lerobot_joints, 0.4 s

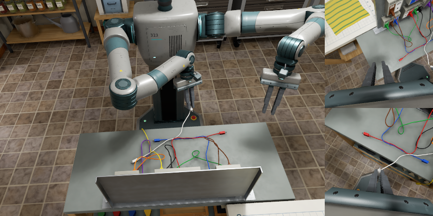R joints 91 -4 -96 133 72 -92 117, 343 102 67, 26 10 -96, 35 -94 -1, 11. L joints 126 73 -110 122 98 -81 28, 527 390 226, 29 -11 -95, -34 -94 0, 22. Torso joints 689. Base. Camera 1130 -25 1002, -64 -1 -77, 4 100 -5
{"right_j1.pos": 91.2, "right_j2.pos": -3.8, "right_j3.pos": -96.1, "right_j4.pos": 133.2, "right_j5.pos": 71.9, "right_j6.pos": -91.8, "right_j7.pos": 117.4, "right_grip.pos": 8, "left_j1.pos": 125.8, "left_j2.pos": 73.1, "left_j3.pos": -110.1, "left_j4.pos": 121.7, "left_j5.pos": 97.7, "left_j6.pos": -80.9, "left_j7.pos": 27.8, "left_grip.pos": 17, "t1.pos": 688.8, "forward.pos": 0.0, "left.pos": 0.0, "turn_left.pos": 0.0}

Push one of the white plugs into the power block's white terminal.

{"right_j1.pos": 91.2, "right_j2.pos": -4.3, "right_j3.pos": -96.2, "right_j4.pos": 132.8, "right_j5.pos": 71.9, "right_j6.pos": -91.6, "right_j7.pos": 116.6, "right_grip.pos": 0, "left_j1.pos": 125.8, "left_j2.pos": 73.1, "left_j3.pos": -110.1, "left_j4.pos": 121.6, "left_j5.pos": 97.7, "left_j6.pos": -80.9, "left_j7.pos": 27.8, "left_grip.pos": 17, "t1.pos": 688.8, "forward.pos": 0.1, "left.pos": 0.0, "turn_left.pos": 0.0}
